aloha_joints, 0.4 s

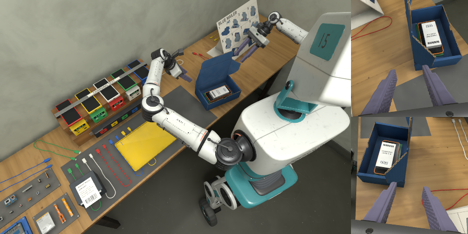R joints 84 46 -79 58 -61 84 -79, 585 -251 181, 3 60 -80, 100 -1 3, 53. L joints 94 33 -99 65 -51 68 -68, 589 100 180, 1 -60 -80, -100 2 -3, 53. Torso joints 386. Base. Camera -110 499 1049, 47 -22 -85, -43 -90 -1
[1.642, 0.578, -1.720, 1.134, -0.890, 1.178, -1.190, 0.42, 1.474, 0.795, -1.387, 1.015, -1.065, 1.462, -1.375, 0.41, 0.386, 0.000, 0.000, 0.000]

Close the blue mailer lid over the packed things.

[1.625, 0.550, -1.699, 1.155, -0.883, 1.192, -1.252, 0.45, 1.475, 0.776, -1.412, 1.056, -1.030, 1.465, -1.446, 0.45, 0.387, 0.000, 0.000, 0.000]
